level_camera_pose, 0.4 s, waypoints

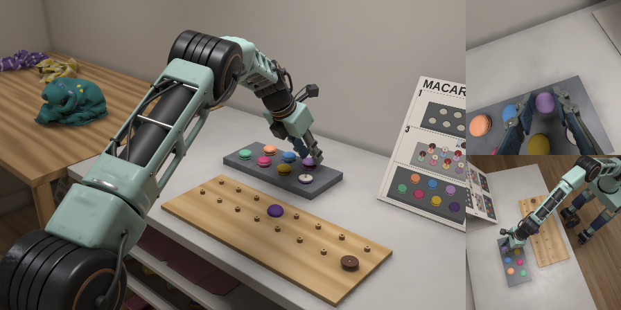R 178 561 1133, 41 83 37, 67 0 -75, 35. Camera 1421, -1 44 90, 100 3 0
R544640533541583537567500425035

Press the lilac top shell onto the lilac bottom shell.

R545641533541583537566501425033
